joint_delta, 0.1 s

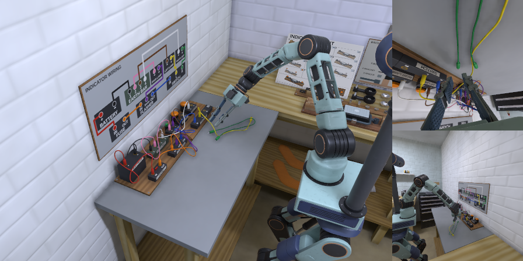R joints 60 44 25 96 35 49 49, 545 -200 70, 44 53 -73, -86 48 -17, 28. Torso joints 340. Base. Camera 147 967 1009, 31 -71 -63, -92 -40 0

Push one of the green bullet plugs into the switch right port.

R493514484500525503562500 B500500500
